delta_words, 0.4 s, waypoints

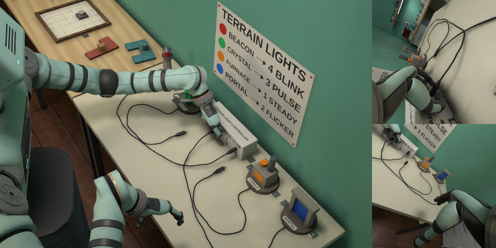R -64 983 598, 0 100 0, 99 0 17, 81, tips 13 -10 103, 18 89 104, 3 90 105. L 99 1082 997, 21 97 12, -50 0 87, 12, tips 15 -22 90, 15 -56 91, 6 -37 56. Base. Camera 1110, 0 72 69, 100 0 0

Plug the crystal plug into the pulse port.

R right 0 L left 2 up 10 near 1 open 1t499500501i500499500m500500506
